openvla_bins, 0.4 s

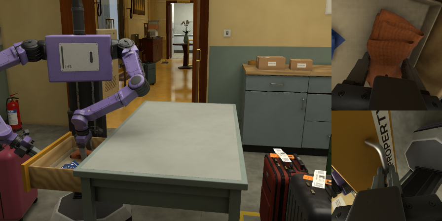R -619 233 1593, 77 58 28, -64 71 30, 10. L -417 226 1688, 4 89 45, 17 -45 88, 64. Base. Camera 682, 0 -97 -26

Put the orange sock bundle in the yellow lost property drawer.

128 128 128 128 128 128 0 128 118 124 128 128 128 191 128 128 128
